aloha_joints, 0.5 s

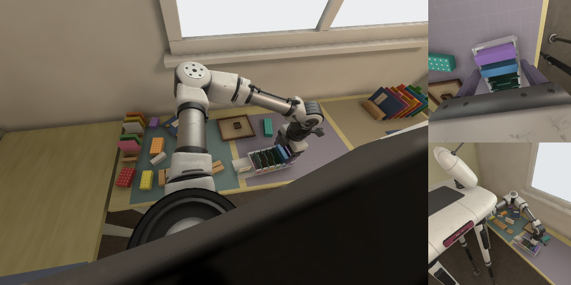R joints 9 98 103 111 -94 -75 -23, 448 -413 77, -1 0 -100, -99 10 1, 88. Torso joints 633. Base. Head -20 56. Camera 237 -25 647, 52 -19 -83, -35 -94 0
[0.166, 1.715, 1.801, 1.934, -1.634, -1.307, -0.402, 0.80, 0.633, 0.000, 0.000, 0.000, -0.355, 0.982]

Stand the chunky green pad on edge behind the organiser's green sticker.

[-0.017, 1.801, 1.706, 2.052, -1.725, -1.348, -0.413, 0.81, 0.634, 0.000, 0.000, 0.000, -0.354, 0.981]
